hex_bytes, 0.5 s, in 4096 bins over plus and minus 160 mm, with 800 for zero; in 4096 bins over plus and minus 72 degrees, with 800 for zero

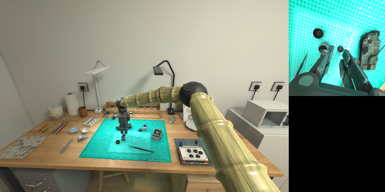R -155 580 712, 1 100 -2, 3 1 100, 26. Base. Camera 647, 0 38 92, 100 0 0

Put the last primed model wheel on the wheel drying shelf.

905854810800800800C41800800800
